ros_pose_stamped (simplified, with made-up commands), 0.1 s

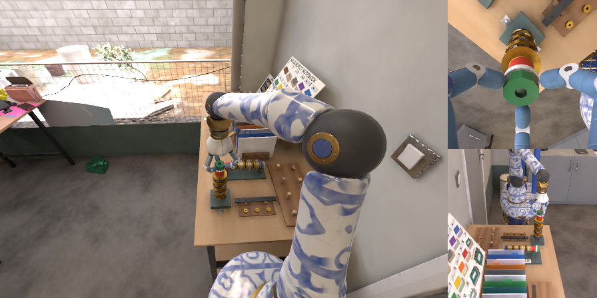R 472 138 235, 0 1 -100, -97 -23 0, 41, tips 0 -29 132, 25 14 133, -25 15 132. Base. Camera 23 147 734, 73 -4 -68, -5 -100 0
pose: {position: {x: 0.4718, y: 0.1384, z: 0.2351}, orientation: {x: -0.785, y: 0.619, z: 0.003, w: 0.002}}
gripper: {position: 0.0414}
thumb: {thumb_x: 0.0000, thumb_y: -0.0286, thumb_z: 0.1323}
index: {index_x: 0.0251, index_y: 0.0143, index_z: 0.1327}
middle: {middle_x: -0.0246, middle_y: 0.0147, middle_z: 0.1323}
base: {forward: 0.0000, left: 0.0000, turn_left: 0.000}

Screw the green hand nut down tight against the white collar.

pose: {position: {x: 0.4718, y: 0.1384, z: 0.2351}, orientation: {x: -0.784, y: 0.620, z: 0.003, w: 0.002}}
gripper: {position: 0.0318}
thumb: {thumb_x: 0.0000, thumb_y: -0.0237, thumb_z: 0.1323}
index: {index_x: 0.0204, index_y: 0.0118, index_z: 0.1327}
middle: {middle_x: -0.0206, middle_y: 0.0117, middle_z: 0.1323}
